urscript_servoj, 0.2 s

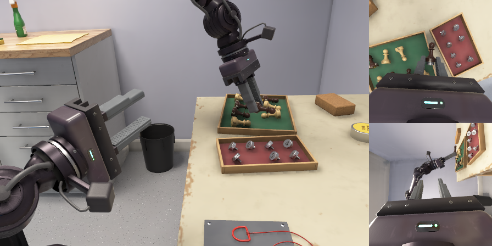R joints 47 15 -70 80 -20 37 -46, 452 219 181, -13 98 16, -2 16 -99, 38. L joints 6 110 -34 104 -37 0 -63, 439 556 80, 39 13 -91, 25 -97 -3, 26. Torso joints 691. Camera 803 -10 350, -67 61 -43, 69 72 -5
servoj([0.8193, 0.2689, -1.2202, 1.3930, -0.3576, 0.6479, -0.8031]) # right
rq_move(168) # right
servoj([0.1049, 1.9135, -0.5988, 1.8174, -0.6541, 0.0019, -1.1019]) # left
rq_move(195) # left
set_torso([0.691])

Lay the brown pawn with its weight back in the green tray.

servoj([0.8188, 0.2696, -1.2199, 1.3936, -0.3573, 0.6489, -0.8034]) # right
servoj([0.0583, 1.7902, -0.5343, 1.7082, -0.7346, -0.1346, -0.9342]) # left
rq_move(255) # left
